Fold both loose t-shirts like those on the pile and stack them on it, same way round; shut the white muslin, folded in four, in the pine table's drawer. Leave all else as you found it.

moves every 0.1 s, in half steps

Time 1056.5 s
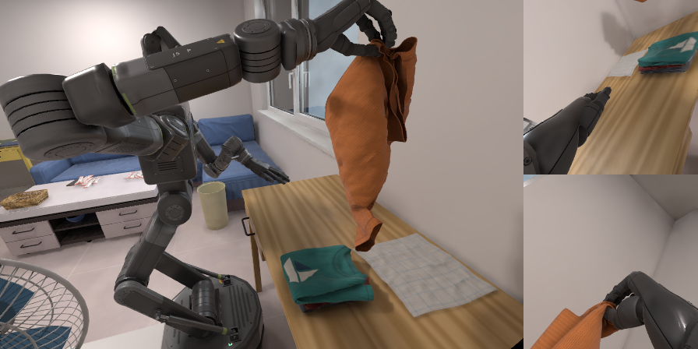C523 R550494369586547522546412511000t515538625i522553626m504554626r488548622l472549609e427511332 L493614478517598495407518531028t556396574i526360601m504347602r483355597l460377585e426611546

hold
hold
hold
hold
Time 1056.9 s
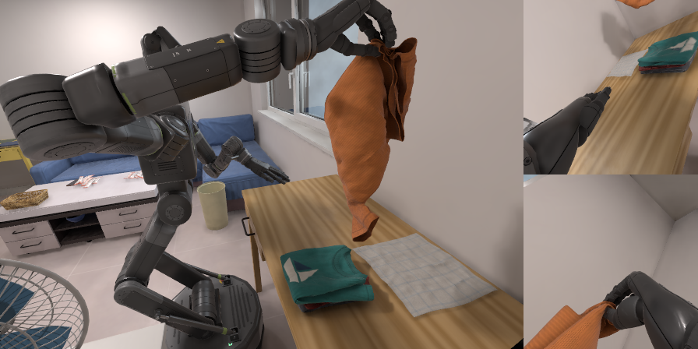C523 R550494369586547522545412511000t515538625i522553626m504554626r488548622l472549609e427511332 L492614478517598495407518531028t556396574i526360601m504347602r483355597l460377585e426611546

hold
hold
hold
hold
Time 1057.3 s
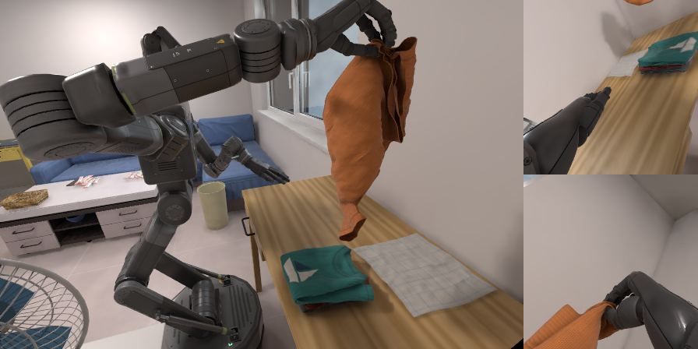C523 R550494369586547522545412511000t515538625i522553626m504554626r488548622l472549609e427511332 L492614478517598495407518531028t556396574i526360601m504347602r483355597l460377585e426611546

hold
hold
hold
hold
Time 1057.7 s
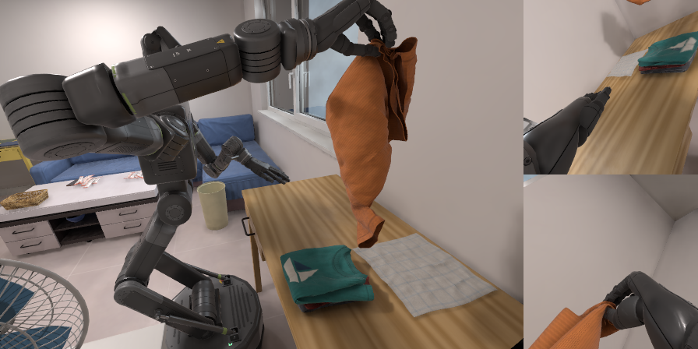C523 R550494369586547522545412511000t515538625i522553626m504554626r488548622l472549609e427511332 L492614478517598495407518531028t556396574i526360601m504347602r483355597l460377585e426611546

hold
hold
hold
hold
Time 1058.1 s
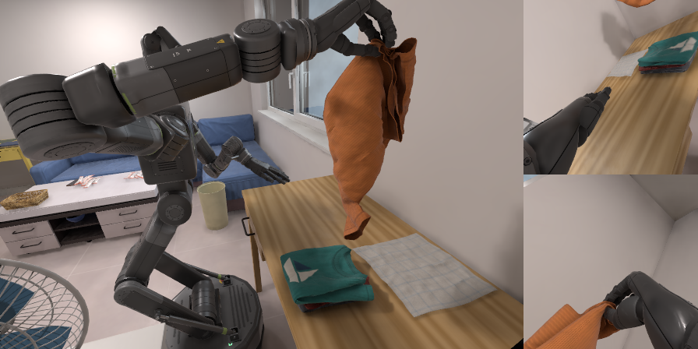C523 R550494369586547522545412511000t515538625i522553626m504554626r488548622l472549609e427511332 L492614478517598495407518531028t556396574i526360601m504347602r483355597l460377585e426611546

hold
hold
hold
hold
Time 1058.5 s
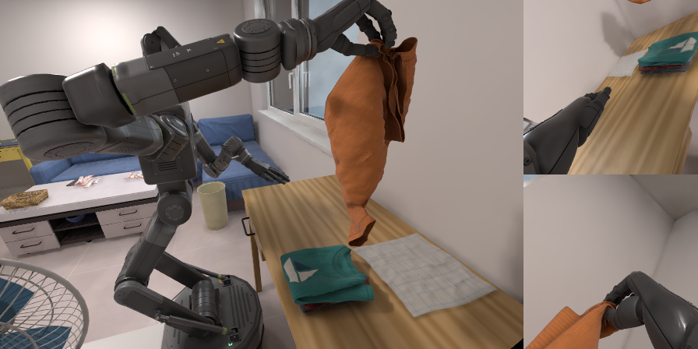C523 R550494369586547522545412511000t515538625i522553626m504554626r488548622l472549609e427511332 L492614478517598495407518531028t556396574i526360601m504347602r483355597l460377585e426611546

hold
hold
hold
hold
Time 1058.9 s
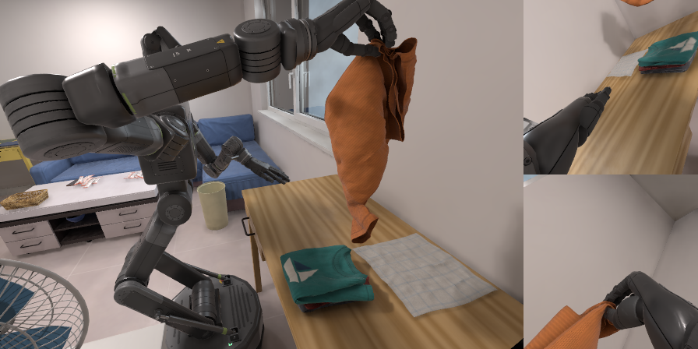C523 R550494369586547522545412511000t515538625i522553626m504554626r488548622l472549609e427511332 L492614478517598495407518531028t556396574i526360601m504347602r483355597l460377585e426611546

hold
hold
hold
hold
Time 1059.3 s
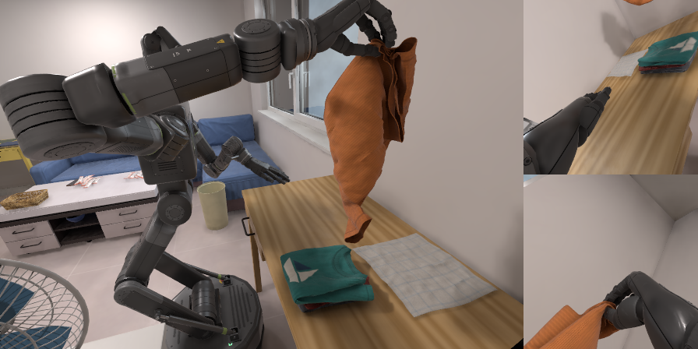C523 R550494369586547522545412511000t515538625i522553626m504554626r488548622l472549609e427511332 L492614478517598495407518531028t556396574i526360601m504347602r483355597l460377585e426611546

hold
hold
hold
hold
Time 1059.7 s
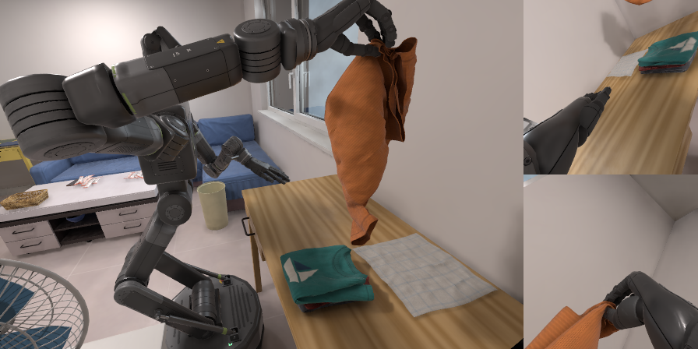C523 R550494369586547522545412511000t515538625i522553626m504554626r488548622l472549609e427511332 L492614478517598495407518531028t556396574i526360601m504347602r483355597l460377585e426611546

hold
hold
hold
hold
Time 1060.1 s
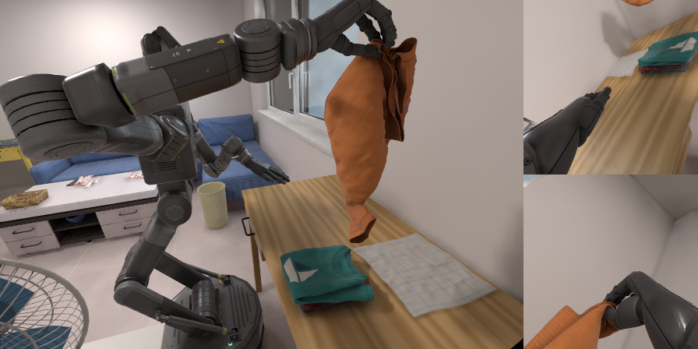C523 R550494369586547522545412511000t515538625i522553626m504554626r488548622l472549609e427511332 L492614478517598495407518531028t556396574i526360601m504347602r483355597l460377585e426611546

hold
hold
L502494512500504498500
L504490524500506498500
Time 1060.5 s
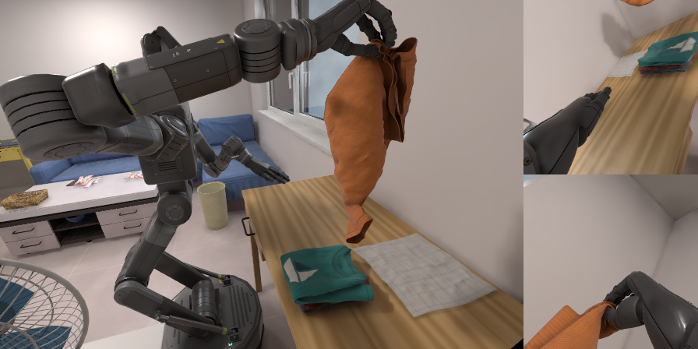C523 R550494369586547522545412511000t515538625i522553626m504554626r488548622l472549609e427511332 L493613479517598495407518533028t556396574i526360601m504347602r483355597l460377585e426611546

L505484532497508496500
L506482536497510496500
L506482539497510494500
L507482543497512494500
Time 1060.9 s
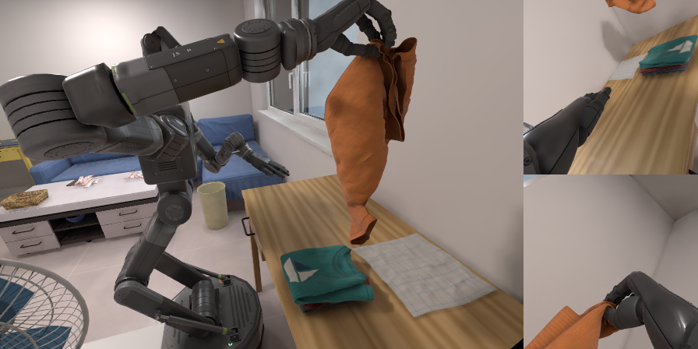C523 R550494369586547522545412511000t515538625i522553626m504554626r488548622l472549609e427511332 L494610486520598492410522538028t556396574i526360601m504347602r483355597l460377585e424608554

L507480545495512493500
L508478547495512493500
L506480548495512493500
L508480549495514493500
